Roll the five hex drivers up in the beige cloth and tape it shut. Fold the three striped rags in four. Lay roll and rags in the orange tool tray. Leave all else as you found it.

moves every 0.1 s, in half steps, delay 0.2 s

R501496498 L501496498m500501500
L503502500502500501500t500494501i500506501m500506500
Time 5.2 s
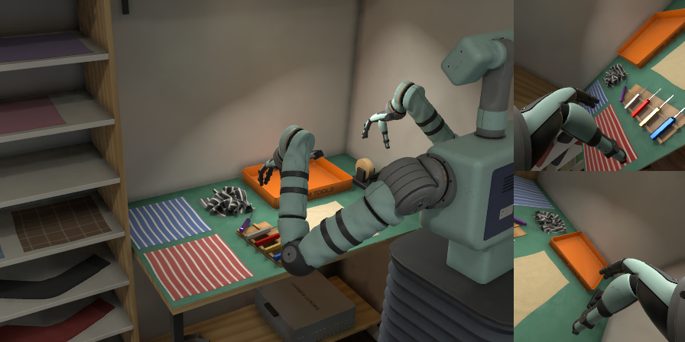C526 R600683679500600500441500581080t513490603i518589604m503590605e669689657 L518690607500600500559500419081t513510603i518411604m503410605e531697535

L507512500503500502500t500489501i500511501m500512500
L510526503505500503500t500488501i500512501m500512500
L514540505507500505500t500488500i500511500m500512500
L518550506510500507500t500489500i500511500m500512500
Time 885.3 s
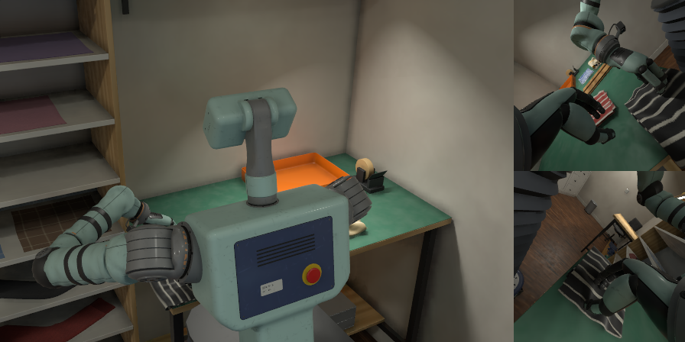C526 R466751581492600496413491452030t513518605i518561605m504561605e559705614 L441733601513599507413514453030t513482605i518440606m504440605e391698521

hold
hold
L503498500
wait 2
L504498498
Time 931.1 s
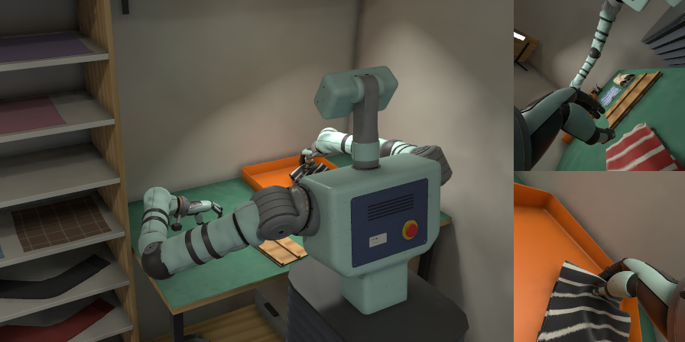C526 R553743747497600508453492588000t512543603i518556605m504557605e615688668 L474732627542588523423548457030t513482605i518440606m504440605e449704538

R513466478489500495500
R515464476491500496500
R516464474491500496500
R515464476491500496500
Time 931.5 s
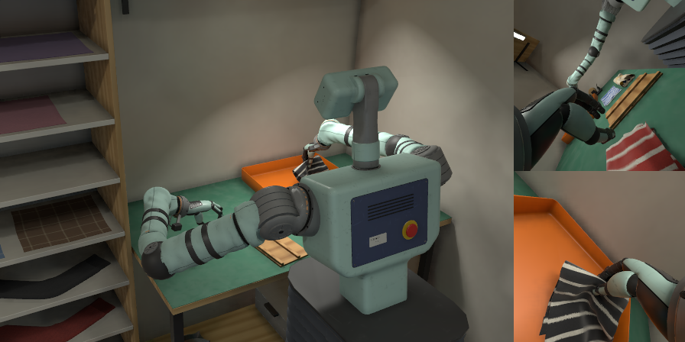C526 R556736742501600500453500588000t512543603i518556605m504557605e619685669 L474732627542588523423548457030t513482605i518440606m504440605e449704538

R515464476491500496500
R515464476491500496500
R515464476491500496500
R516464477492500494500
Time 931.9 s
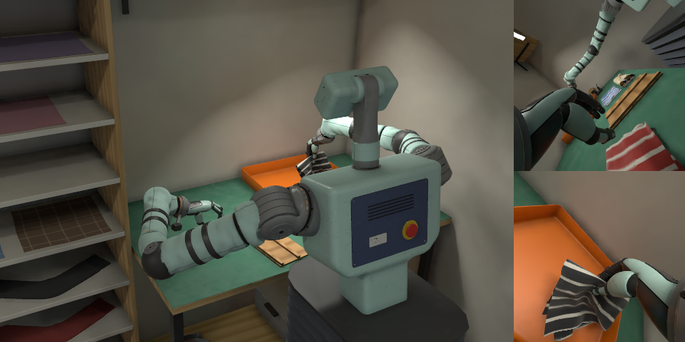C526 R559729737504600494453508588000t512543603i518556605m504557605e624681670 L474732627542588523423548457030t513482605i518440606m504440605e449704538

R515466479
R515470479496500499500
R515472479496500499500
R514472480
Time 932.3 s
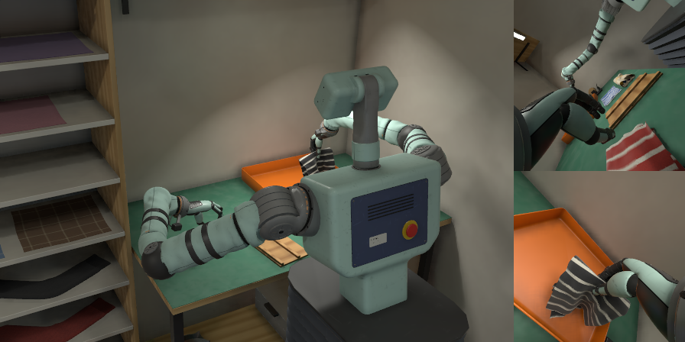C526 R563721731507599489454514588000t512543603i518556605m504557605e630676670 L474732627542588523423548457030t513482605i518440606m504440605e449704538

R513472482497500498500
R511476481
R510486485
R508498489
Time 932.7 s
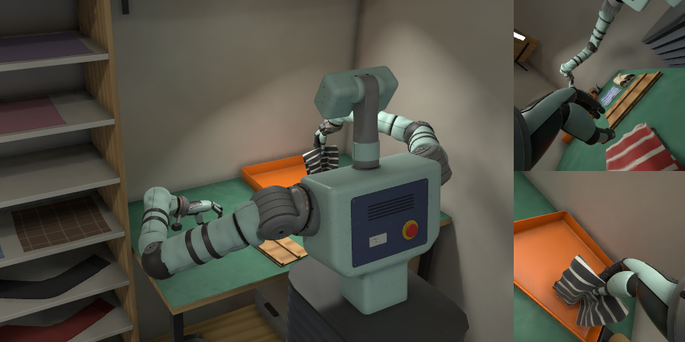C526 R565716728508599486454516587000t512543603i518556605m504557605e634673669 L474732627542588523423548457030t513482605i518440606m504440605e449704538

R505506493
R502512497
R501516498
R499518502
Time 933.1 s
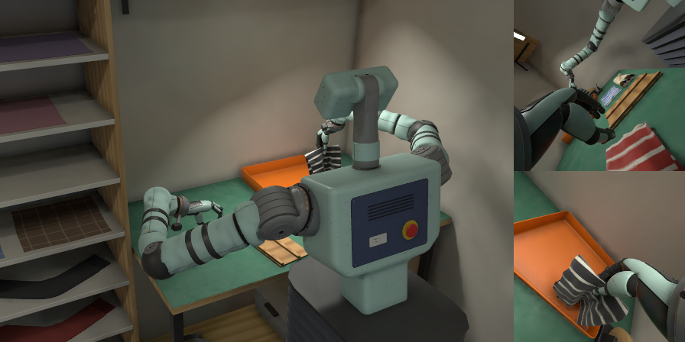C526 R567716726508599486454516587000t512543603i518556605m504557605e635673669 L474732627541588523423548457030t513482605i518440606m504440605e449704538

R497518508
R494516513
R491516516502500501500
R490516517503500502500
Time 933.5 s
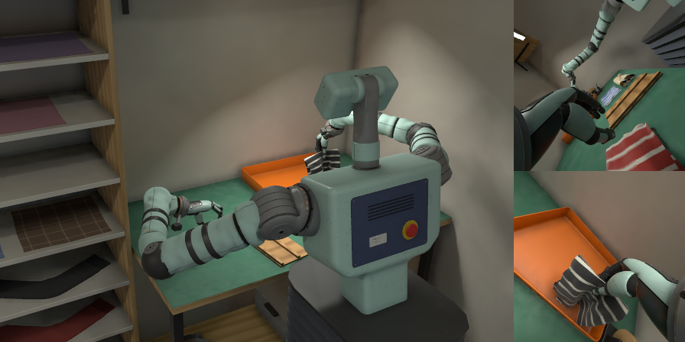C526 R566721727508599486454517587000t512543603i518556605m504557605e633676669 L474732627541588523423547457030t513482605i518440606m504440605e449704538

R490516517
R491516516
R491516516503500502500
R490516517506500502500
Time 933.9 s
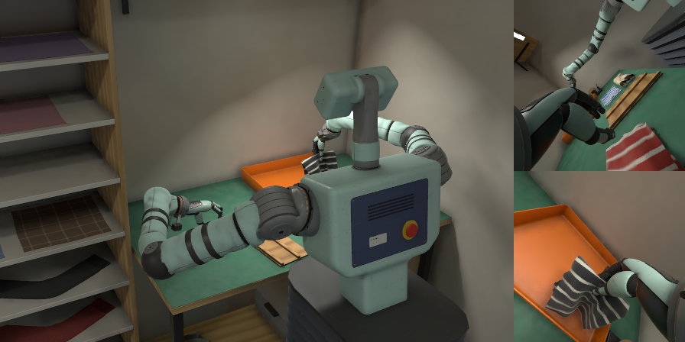C526 R563725732508599487454515587000t512543603i518556605m504557605e628679670 L474732627541588523423547457030t513482605i518440606m504440605e449704538

R490516517506500502500
R491518516
R492518514505500503500
R492518514507500505500
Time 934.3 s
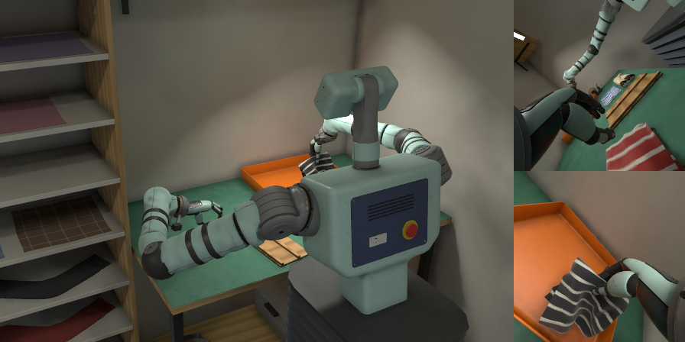C526 R561729735507599489453513588000t512543603i518556605m504557605e625681670 L474732627541588523423547457030t513482605i518440606m504440605e449704538

R492518514506500502500
R492518514506500502500
R492518514505500503500
R492518514506500502500
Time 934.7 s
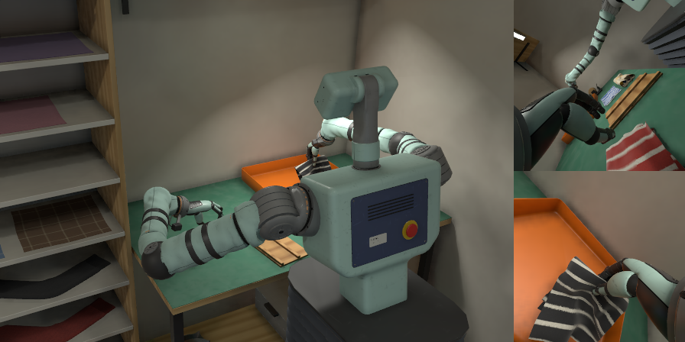C526 R559734739505600492453509588000t512543603i518556605m504557605e620683669 L474732627541588523423547457030t513482605i518440606m504440605e449704538

R494516513508500503500
R495512511508500503500
R496512509507500505500
R496512509507500505500
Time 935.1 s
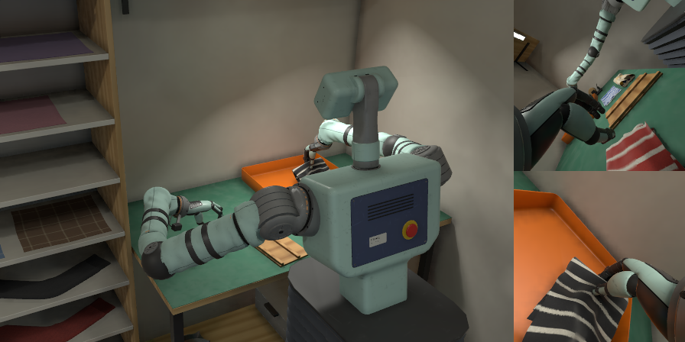C526 R557739744502600497453504588000t512543603i518556605m504557605e615686669 L474732627541588523423547457030t513482605i518440606m504440605e449704538

R496512509508500503500
R494512508508500503500
R496512509508500503500
R497510508507500505500
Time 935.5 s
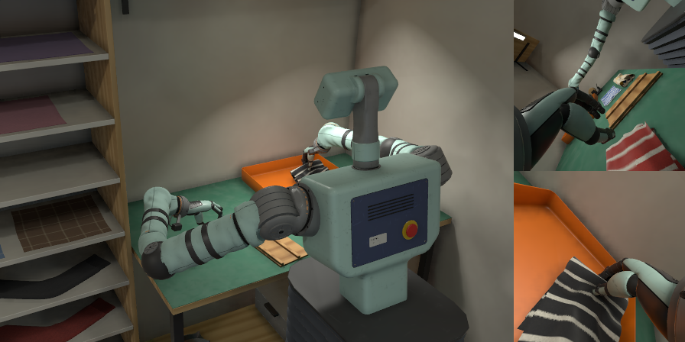C526 R555743747500600502453498588000t512543603i518556605m504557605e612688668 L474732627541588523423547457030t513482605i518440606m504440605e449704538

R497508505507500505500
R498508503508500503500
R498510503508500503500
R498508503505500503500
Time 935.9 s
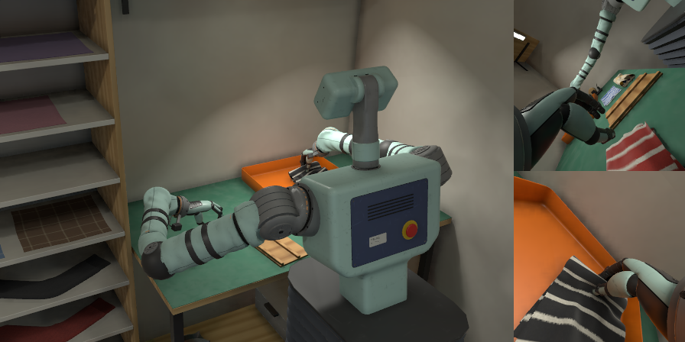C526 R554745749497600506453493588000t512543603i518556605m504557605e610689667 L474732627541588523423548457030t513482605i518440606m504440605e449704538

R499504502505500503500
R500502500
R501500498
R502496497502500501500
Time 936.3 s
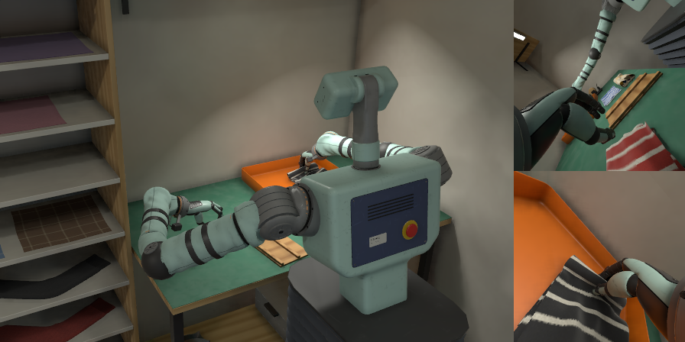C526 R553748751495599511453488587000t512543603i518556605m504557605e608691666 L474732627541588523423548457030t513482605i518440606m504440605e449704538

hold
hold
hold
Rt503514494i499490497m500494498
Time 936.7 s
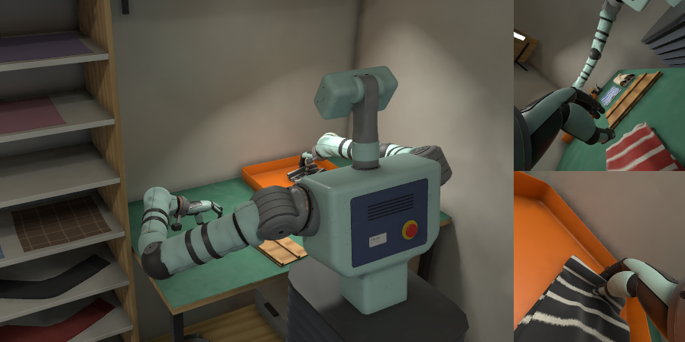C526 R553748751494599511453487587000t512543603i518556605m504557605e608691666 L474732627542588523423548457030t513482605i518440606m504440605e449704538

R501496496t502498499i499496499m499498499
Rt501484501i500502500m499502500
Rt501476501i500505500m500504500
Rt501478500i500506500
Rt500486500i500504500
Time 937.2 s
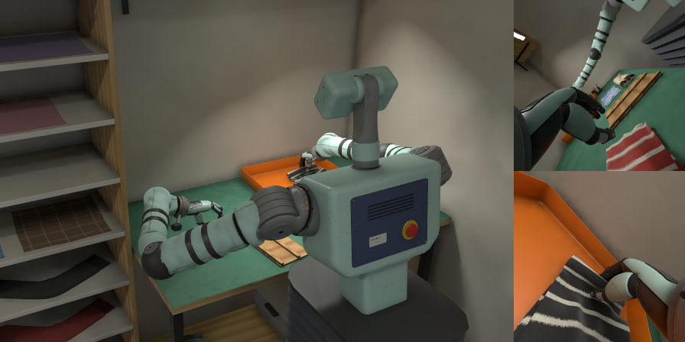C526 R553748751494599511453487587014t513531604i518557605m503558605e608691666 L474732627542588523423548457030t513482605i518440606m504440605e449704538

Rt500494500m500501500
Rt500498500
R502496497
R501496498502500501500
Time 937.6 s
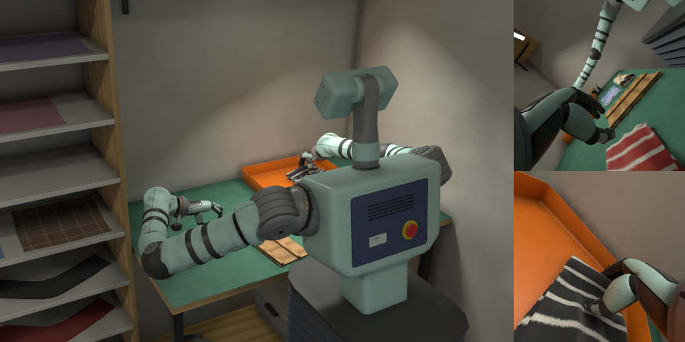C526 R553748751494599511453487587030t513518604i518561605m504561605e608691666 L474732627541588523423548457030t513482605i518440606m504440605e449704538

R501494498503500502500
R501494498505500503500
R501496498505500503500
R500496497503500502500
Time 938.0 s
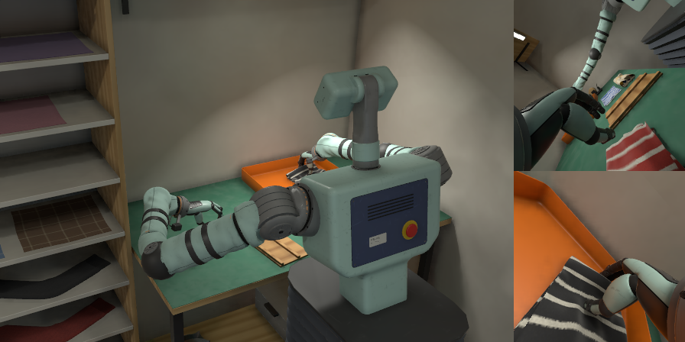C526 R553748751493599513453485587030t513518604i518561605m504561605e608691666 L474732627542588523423548457030t513482605i518440606m504440605e449704538

R500496497504500501500
R500496500505500503500
R501496498505500503500
R501496498
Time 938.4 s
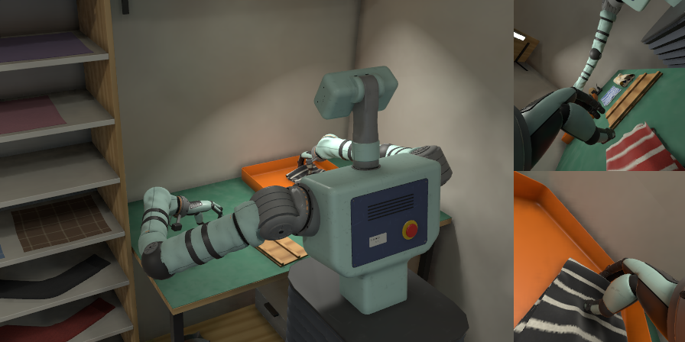C526 R552748752492598516453482586030t513518604i518561605m504561605e609692666 L474732627541588523423548457030t513482605i518440606m504440605e449704538

R501494498503500502500
R500494497505500503500
R501496498
R500496500503500502500
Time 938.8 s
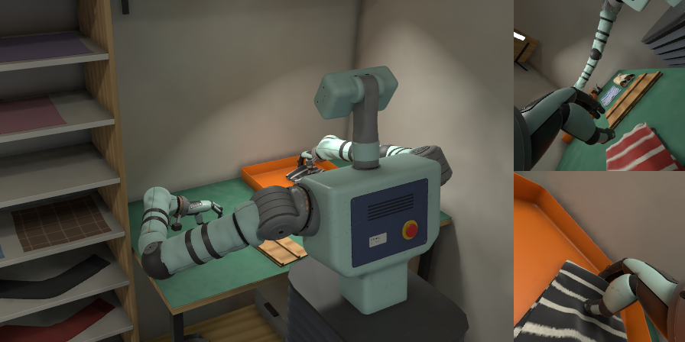C526 R552748753490598519454478586030t513518604i518561605m504561605e609692666 L474732627542588523423548457030t513482605i518440606m504440605e449704538

R498494499505500503500
R500494497
R501490498503500502500
R501486498506500502500
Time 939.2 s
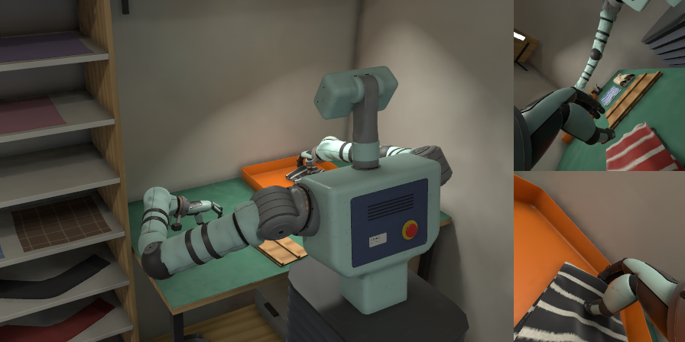C526 R551748754488597522454475585030t513518604i518561605m504561605e609693666 L474732627542588523423548457030t513482605i518440606m504440605e449704538

R502482497506500502500
R503478495503500502500
R506474492e515488506
R508468486498500499500
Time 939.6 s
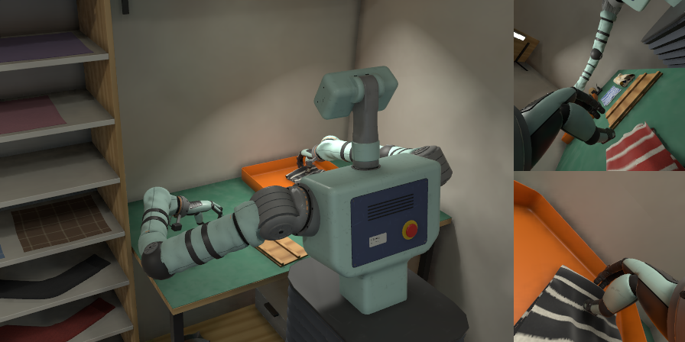C526 R551745754487596525454471584030t513518604i518561605m504561605e612693666 L474732627542588523423548457030t513482605i518440606m504440605e449704538

R508462481497500498500
R510460483496500499500
R510460483496500499500
R509462484497500498500
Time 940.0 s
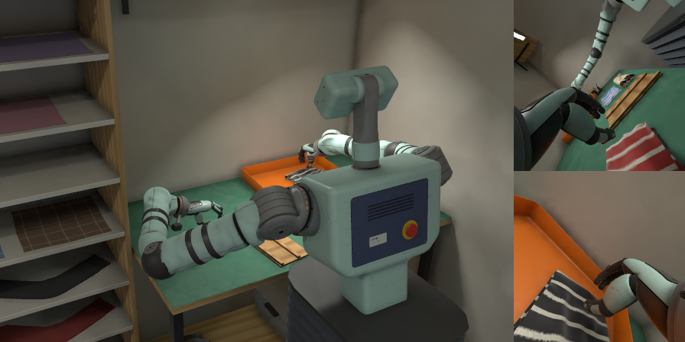C526 R553737751488596524454473585030t513518604i518561605m504561605e619689668 L474732627542588523423548457030t513482605i518440606m504440605e449704538

R506470487497500498500
R503484492
hold
R502496497
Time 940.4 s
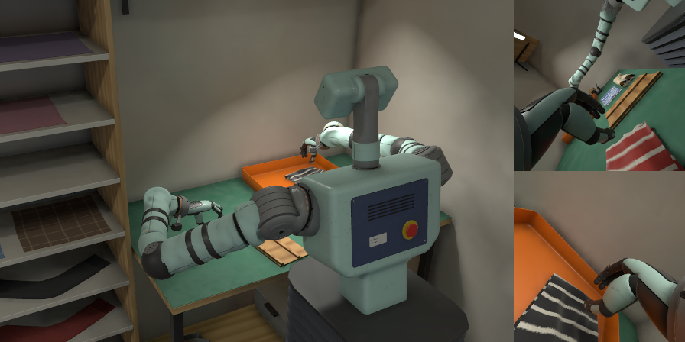C526 R554732749489597522454476585030t513518604i518561605m504561605e623687668 L474732627542588523423548457030t513482605i518440606m504440605e449704538

hold
hold
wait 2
R500498500
hold
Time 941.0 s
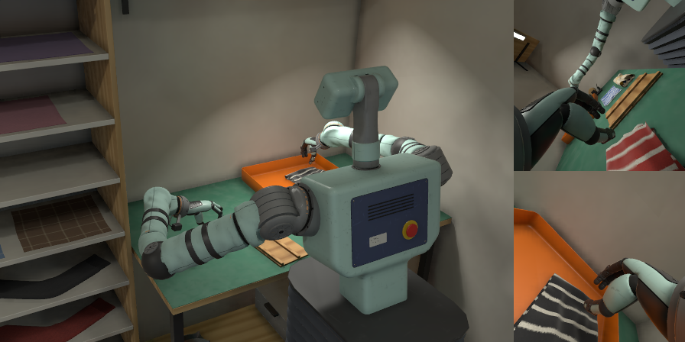C526 R554732749489597521454476586030t513518604i518561605m504561605e623687668 L474732627541588523423548457030t513482605i518440606m504440605e449704538

hold
R501496498
hold
R502496497t500503500i500498500m500497500
R504498491496500499500t500505500i500496500m500495500
R508502486492500497500m500495500
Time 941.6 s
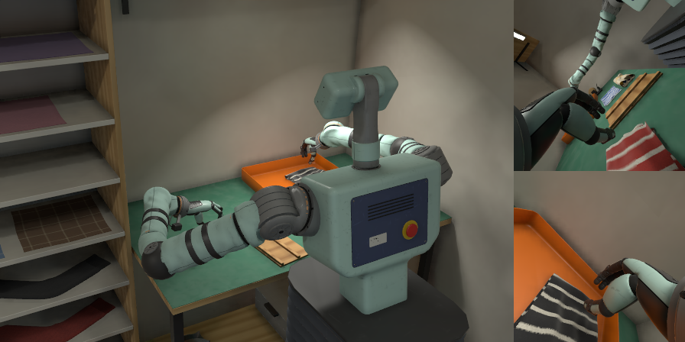C526 R554732749489597521454476586030t513518604i518561605m504561605e622687668 L474732627541588523423548457030t513482605i518440606m504440605e449704538

R511504481492500494500t500504500i500496500m500495500
R513506475489500495500t500504500i500497500m500495500
R514506473487500494500i500496500m500495500
R514506473486500492500t500503500i500496500m500495500
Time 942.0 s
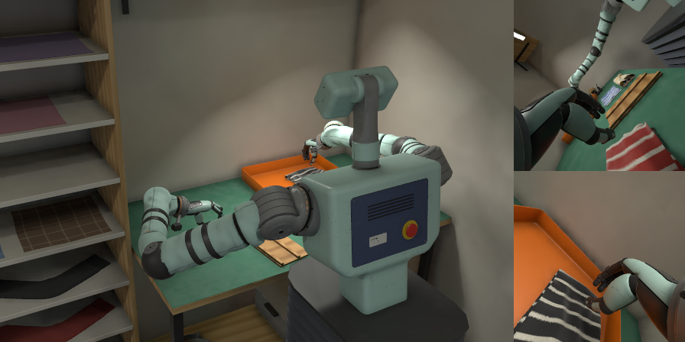C526 R556734745492599515454483587018t513524604i518556605m504554605e625686668 L474732627542588523423548457030t513482605i518440606m504440605e449704538

R513506475486500492500t500504500i500496500m500496500
R513506475487500494500t500504500i500496500
R513506475487500494500t500504500i500496500
R513506475486500492500t500501500i500499500m500499500
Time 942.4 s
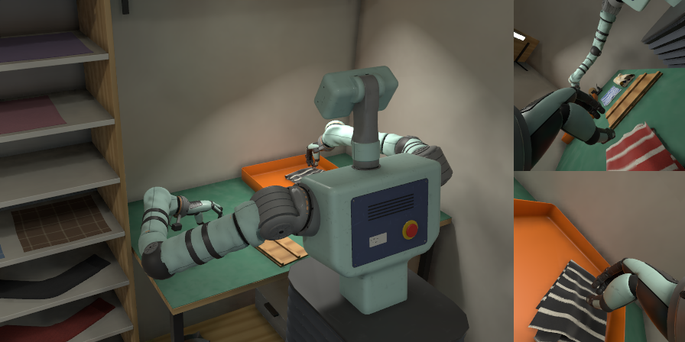C526 R559736740498600505453494588009t513528604i518551605m504548605e627686668 L474732627542588523423548457030t513482605i518440606m504440605e449704538

R513506475486500492500t500507498i500496499m500497499
R512506476487500494500t500501500i500499500m500499500
R511508478489500495500t500507498i500496499m500498499
R508510481491500496500t500498501i500500501m500501500
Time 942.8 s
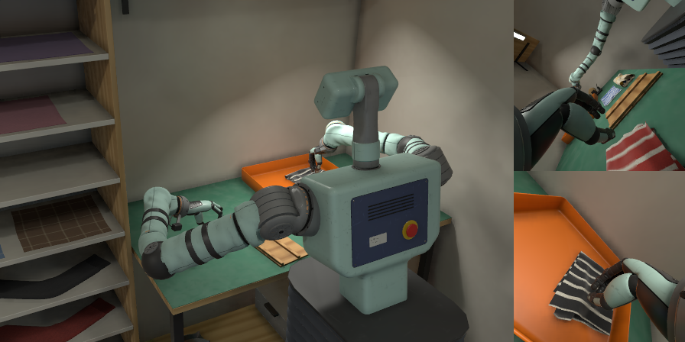C526 R561738734503600495453506588002t513533604i518547605m504546605e628685668 L474732627542588523423548457030t513482605i518440606m504440605e449704538

R509510484492500497500t500502500i500499500m500499500
R508512486492500497500t500497501i500501501m500502501
R506512485492500497500
R507512483493500495500m500501500
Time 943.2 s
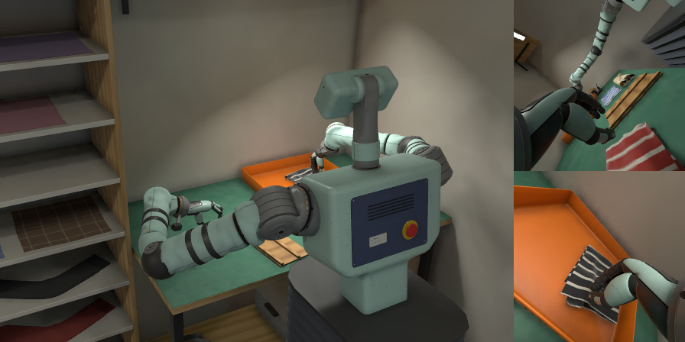C526 R563741731506599489453513587001t513533604i518547605m504546605e629686668 L474732627541588523423548457030t513482605i518440606m504440605e449704538

R509512484493500495500
R508512486494500498500
R506510487494500498500
R505510489495500497500
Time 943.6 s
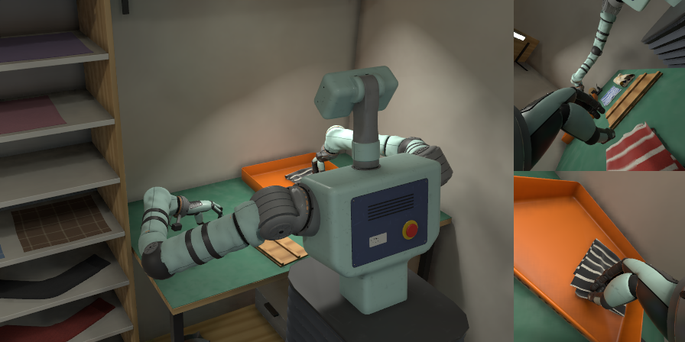C526 R564744728508598484454518587003t513531604i518547606m504547605e629687668 L474732627541588523423548457030t513482605i518440606m504440605e449704538

R503508492
R502508497
R501508498
R501506498
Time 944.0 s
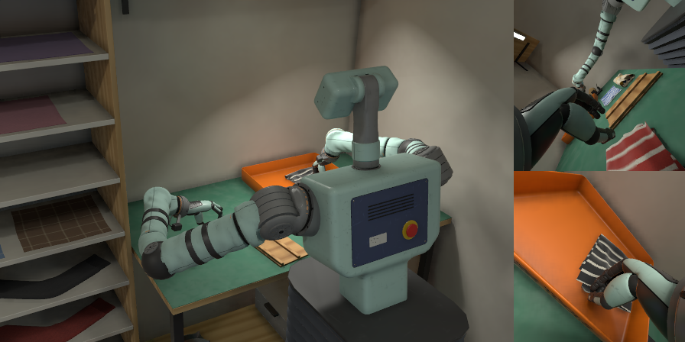C526 R565747726510598481454521586003t513531604i518547606m504547605e629688667 L474732627541588523423548457030t513482605i518440606m504440605e449704538

R501506498
R501506498
R502506497e494498501
R502504497
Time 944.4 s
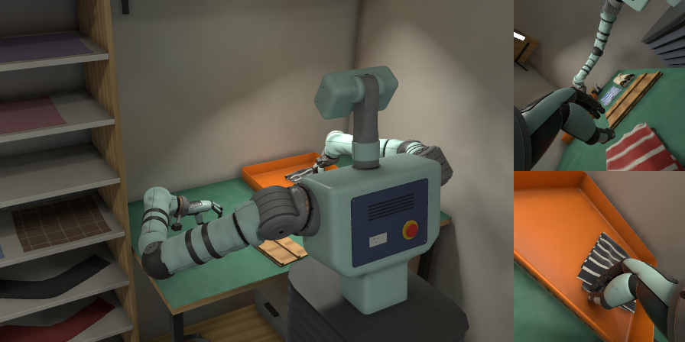C526 R565750726510598481454521586003t513531604i518547606m504547605e628689667 L474732627541588523423547457030t513482605i518440606m504440605e449704538

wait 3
R501500498
hold
Ri500502499
Ri500502500
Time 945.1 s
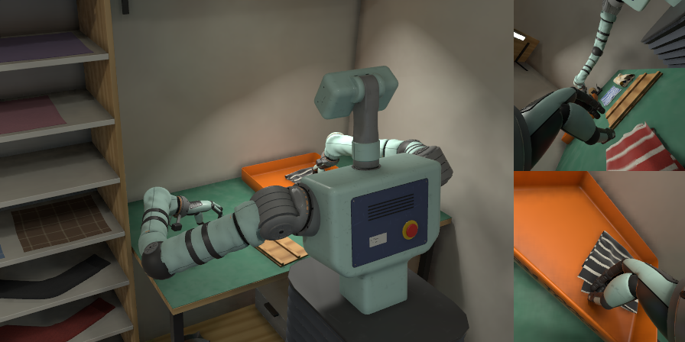C526 R565750726510598482454521586003t513531604i518546605m504547605e628688667 L474732627541588523423548457030t513482605i518440606m504440605e449704538

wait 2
R500500497
R496500495i500502501
R495500494m499501501
R493500495
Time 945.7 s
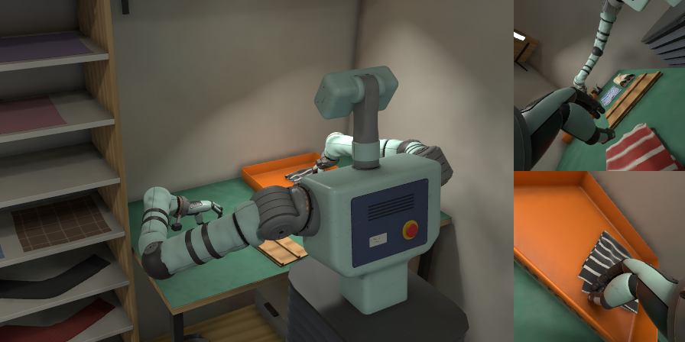C526 R565751726510598482454521586003t513531604i517547605m504547605e628689667 L474732627541588523423548457030t513482605i518440606m504440605e449704538

R493500495i501503501
R493500495
R492500494i501504501
R495500494
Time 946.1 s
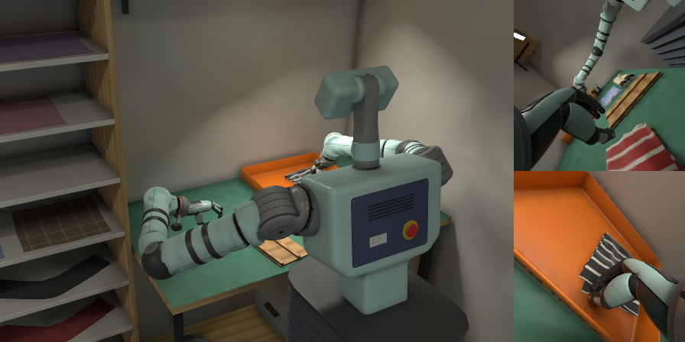C526 R563751725510598482454521586003t513531604i518546605m503547605e627689667 L474732627541588523423548457030t513482605i518440606m504440605e449704538

R495500494
R495500494m501502500
R495502494
R493502495i500503501
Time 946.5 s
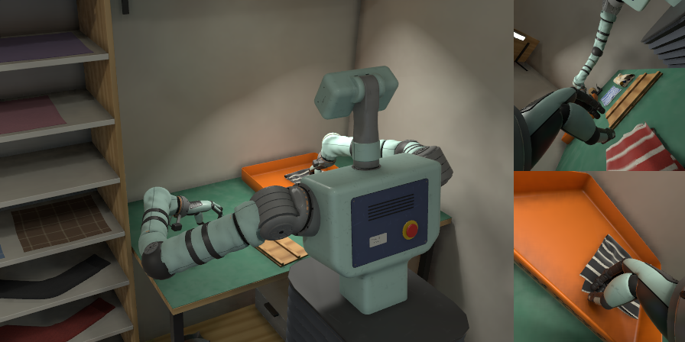C526 R561750725510598482454521586003t513531604i518547605m503547605e626689667 L474732627541588523423548457030t513482605i518440606m504440605e449704538

R495502494
R498500496m500501501
hold
Rm500500501
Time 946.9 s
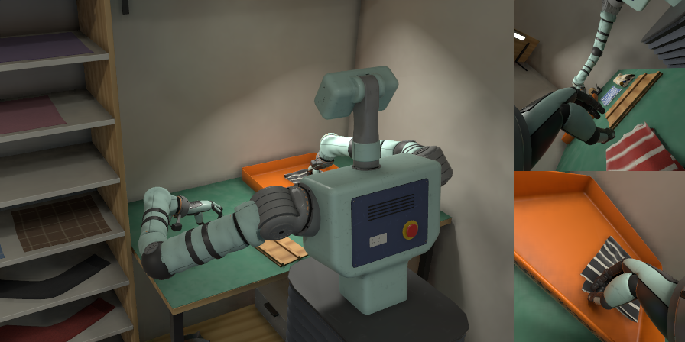C526 R560750724510598482454521586004t513531604i518547605m504548605e625689667 L474732627541588523423548457030t513482605i518440606m504440605e449704538

hold
R501494498t500493500i500511501m500507500
R504490498t500488500i499518501m499515500
R504478498t500488500i499519499m499514499
R503460495i499514499m500507500
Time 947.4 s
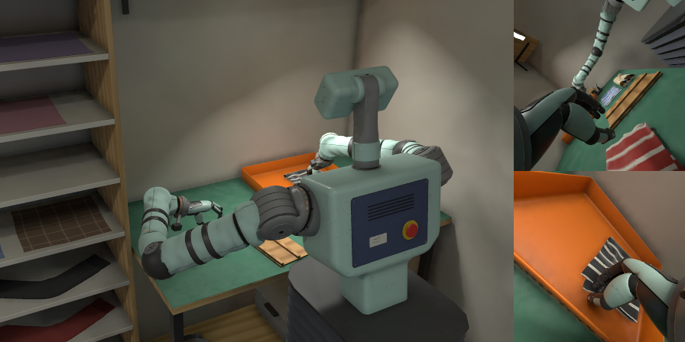C526 R560750724510598482454521586011t513528604i518553606m504552606e625689667 L474732627542588523423548457030t513482605i518440606m504440605e449704538

R503444495i500502499m500501500
R503432495i501495500
R505436493i501493500
R502452494
